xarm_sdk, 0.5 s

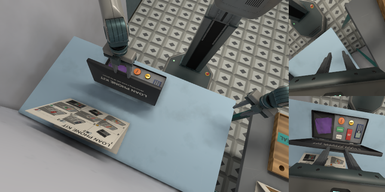R 635 -396 258, 8 0 -100, -1 100 0, 60. L 515 258 124, 3 -6 -100, 45 89 -4, 44. Base. Camera 905 -177 903, -30 -10 -95, -41 91 3
right.set_servo_cartesian([635.5, -395.9, 257.6, -179.9, 4.7, -179.3])
right.set_gripper_position(398)
left.set_servo_cartesian([514.7, 258.0, 123.8, -177.5, 2.9, 153.6])
left.set_gripper_position(295)
base.move(0.0, 0.0, 0.0)

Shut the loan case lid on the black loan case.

right.set_servo_cartesian([522.5, -398.5, 215.3, -179.8, 9.0, -179.0])
right.set_gripper_position(372)
left.set_servo_cartesian([515.3, 258.2, 123.8, -177.4, 2.9, 153.6])
base.move(0.1, -0.2, 0.0)
